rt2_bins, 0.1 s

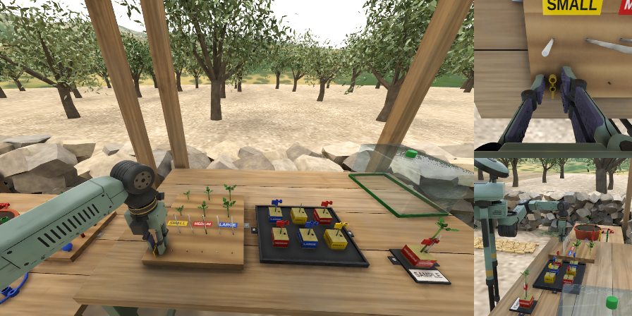R 618 86 24, 0 0 -100, -40 -92 0, 24. Base. Camera 242 -32 478, 83 -32 -46, -35 -94 0

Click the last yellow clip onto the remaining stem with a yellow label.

0 128 128 128 128 128 128 255 128 128 128
